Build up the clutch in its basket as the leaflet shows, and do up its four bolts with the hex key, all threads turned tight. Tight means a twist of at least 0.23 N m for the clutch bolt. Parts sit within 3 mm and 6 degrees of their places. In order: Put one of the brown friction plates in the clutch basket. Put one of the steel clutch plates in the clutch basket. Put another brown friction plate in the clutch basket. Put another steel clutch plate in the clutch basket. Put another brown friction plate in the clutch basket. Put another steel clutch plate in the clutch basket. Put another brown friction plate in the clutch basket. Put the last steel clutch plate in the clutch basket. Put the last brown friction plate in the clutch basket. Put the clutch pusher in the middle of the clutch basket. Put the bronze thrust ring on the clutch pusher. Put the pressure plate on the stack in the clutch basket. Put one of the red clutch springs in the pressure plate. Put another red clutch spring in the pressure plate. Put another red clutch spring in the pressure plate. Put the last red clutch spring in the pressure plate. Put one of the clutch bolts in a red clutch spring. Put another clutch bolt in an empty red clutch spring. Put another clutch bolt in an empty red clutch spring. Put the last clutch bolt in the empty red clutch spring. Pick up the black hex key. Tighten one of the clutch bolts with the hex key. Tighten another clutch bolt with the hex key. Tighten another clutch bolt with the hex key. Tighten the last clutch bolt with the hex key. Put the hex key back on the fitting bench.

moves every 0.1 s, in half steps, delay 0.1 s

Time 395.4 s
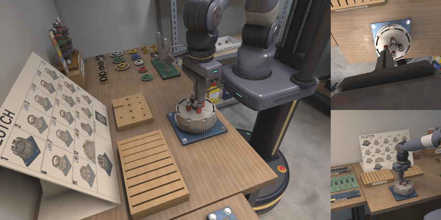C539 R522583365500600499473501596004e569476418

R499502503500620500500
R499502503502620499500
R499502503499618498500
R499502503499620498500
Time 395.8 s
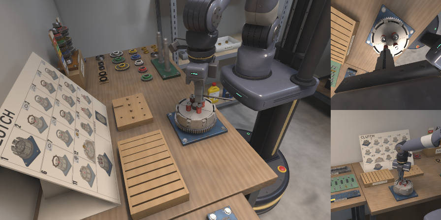C539 R522583365500600500558500581004e568476418

R499502503500620500500
R499502503500618500500
R499502503500620500500
R499502503500622500500
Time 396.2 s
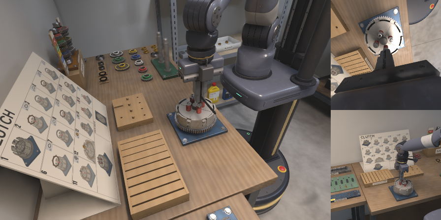C539 R522583366500600499600500505004e569476418

R501502502500610500500
R499502503500570500500
hold
hold
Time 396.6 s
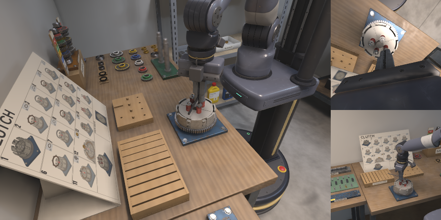C539 R522583366500600500589500454004e569476418

R499502503500500500500
hold
R499498503500492500500
R499482503500458500500
R499466503500422500500
R501472502500398500500
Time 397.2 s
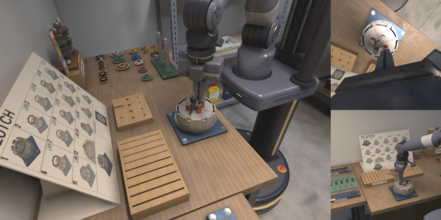C539 R522581366500600500596500473004e570476420

R503490501500386500500
R500500500498380501500
R501502502498378501500
R499502503501380502500
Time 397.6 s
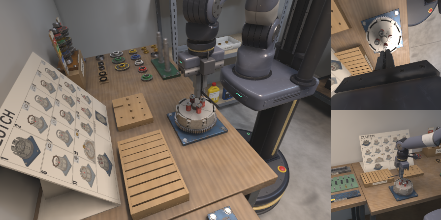C539 R522578365500600499584500555004e570475420

R501502502501380502500
R501502502500380500500
R501500502500380500500
R499500503500380500500
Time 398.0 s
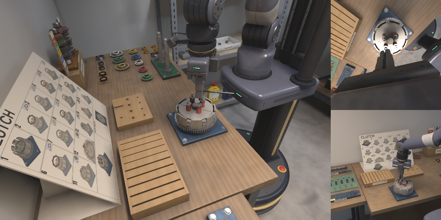C539 R522579365500600500510500600004e570476420

R501502502500380500500
R501502502498380501500
R501500502498380501500
R499500503501378502500
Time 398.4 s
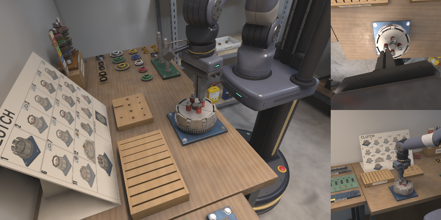C539 R522580365501600499429501570004e570476420

R499502503501378502500
R501502502500382500500
R501500502500380500500
R499500503499380503500
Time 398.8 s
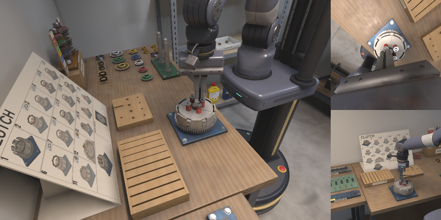C539 R522580365501600500401501487004e569476419

R499500503499380503500
R501500502500380500500
R501502502500380500500
R501504502501380502500
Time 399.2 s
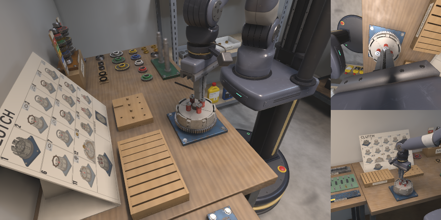C539 R522580365501600500448500414004e569476419

R499506503499388503500
R501510502498430501500
R501510502500474500500
R501506502
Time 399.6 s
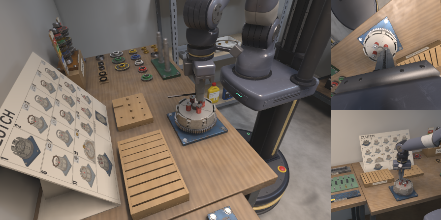C539 R522582365500600500511500401004e569476418

hold
hold
hold
R499500503499548498500
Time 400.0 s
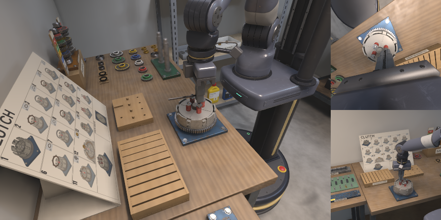C539 R522583365500600500511500401004e569476418

R499502503499598498500
R501502502500618500500
R500502500500618500500
R500502500499618498500
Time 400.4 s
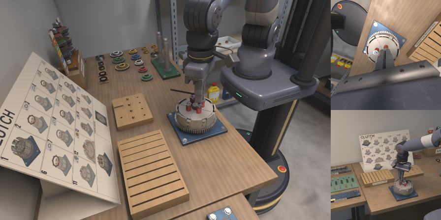C539 R522583365500600500437500422004e569476418

R498502501499618498500
R498500501499618498500
R499500503500618500500
R499500503500618500500
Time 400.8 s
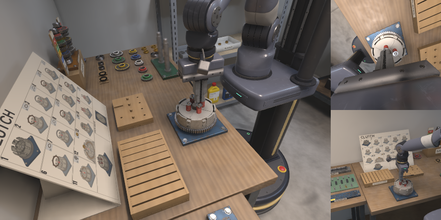C539 R522583365500600500400500500004e569476418

R499500503499618498500
R499500503499620498500
R499500503502618499500
R499500503502618499500
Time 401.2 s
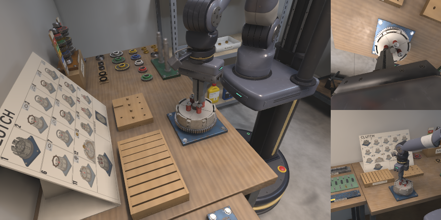C539 R522583365500600500437500577004e568476418

R499500503500618500500
R499500503498620501500
R499500503500618500500
R499500503499618498500
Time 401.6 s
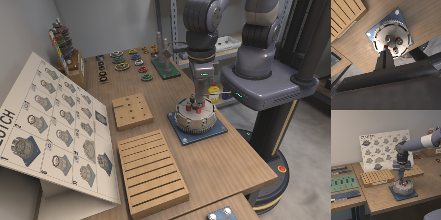C539 R522583365500600500520500598004e568476418

R499500503499618498500
R499500503500618500500
R499500503500618500500
R501500502500618500500
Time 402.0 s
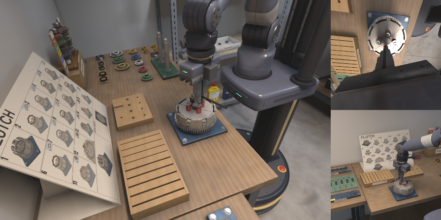C539 R522583365501600500588500547004e568476418

R501500502500616500500
R501500502500618500500
R501500502499612498500
R499500503499570498500
